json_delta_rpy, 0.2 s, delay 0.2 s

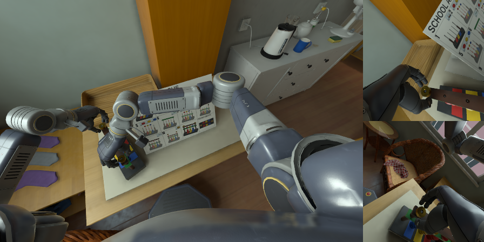R 295 179 190, 0 0 -100, -50 87 0, 34, tips 15 22 125, 24 71 126, 6 71 125, -10 40 66, -22 40 59. L 459 270 191, 0 0 -100, -91 41 0, 34, tips 15 -23 124, 23 -71 125, 6 -71 125, -9 -40 64, -21 -39 58. Base. Head -11 57. Camera 102 -12 689, 53 -11 -84, -20 -98 0

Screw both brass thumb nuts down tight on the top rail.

{"right": {"position": {"x": -0.1, "y": 0.0, "z": -0.3}, "rotation": {"roll": 0.0, "pitch": 0.1, "yaw": -0.2}, "grip": 0.23, "thumb": {"thumb_x": 0.4, "thumb_y": 6.8, "thumb_z": 0.0}, "index": {"index_x": 0.0, "index_y": -6.9, "index_z": -1.0}, "middle": {"middle_x": 1.0, "middle_y": -8.1, "middle_z": 0.0}}, "left": {"position": {"x": -0.3, "y": 0.1, "z": -0.7}, "rotation": {"roll": -0.1, "pitch": 0.0, "yaw": -0.6}, "grip": 0.25, "thumb": {"thumb_x": -0.3, "thumb_y": -4.3, "thumb_z": 0.0}, "index": {"index_x": 0.0, "index_y": 5.6, "index_z": 0.0}, "middle": {"middle_x": 0.0, "middle_y": 4.6, "middle_z": 0.0}}}
